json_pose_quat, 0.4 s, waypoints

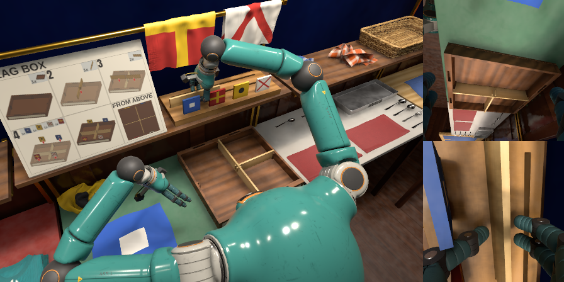R 557 -30 1212, 37 1 -93, 93 -4 37, 28, tips 0 -14 145, 12 31 146, -12 31 147. L 360 177 1024, 15 -49 -86, 98 21 5, 126, tips 0 75 145, 12 -74 147, -12 -74 147. Base. Camera -167 324 1795, 61 -34 -71, -48 -88 2
{"right": {"position": [0.557, -0.030, 1.212], "rotation": [0.127, 0.708, 0.680, 0.143], "gripper": 0.028, "thumb": [0.000, -0.014, 0.145], "index": [0.012, 0.031, 0.146], "middle": [-0.012, 0.031, 0.147]}, "left": {"position": [0.360, 0.177, 1.024], "rotation": [0.220, 0.611, 0.746, -0.148], "gripper": 0.126, "thumb": [0.000, 0.075, 0.145], "index": [0.012, -0.074, 0.147], "middle": [-0.012, -0.074, 0.147]}, "base": [0.000, 0.000, 0.000]}

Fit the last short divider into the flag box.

{"right": {"position": [0.557, -0.029, 1.212], "gripper": 0.000, "thumb": [0.000, 0.010, 0.134], "index": [0.012, 0.005, 0.140], "middle": [-0.012, 0.005, 0.140]}}
